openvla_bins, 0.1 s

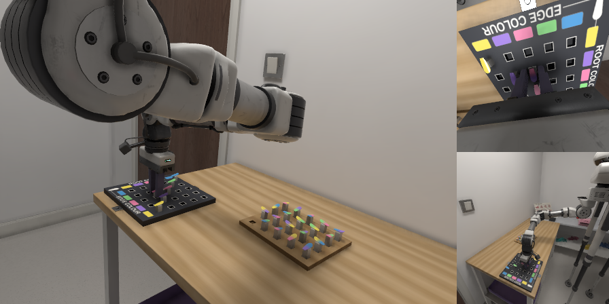R -206 110 823, -8 96 27, -69 -25 68, 22. Base. Camera 382, 9 -96 -27

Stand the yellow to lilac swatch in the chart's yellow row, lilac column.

133 122 126 127 136 131 50 128 128 128
